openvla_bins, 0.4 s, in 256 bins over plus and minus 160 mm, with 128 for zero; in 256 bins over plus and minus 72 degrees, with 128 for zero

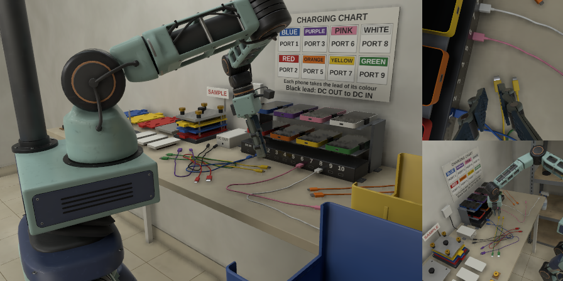R 157 28 1148, 30 94 19, -33 28 -90, 22. Base. Camera 417, -3 -96 -28

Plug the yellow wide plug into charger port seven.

128 130 122 128 139 131 40 128 128 128
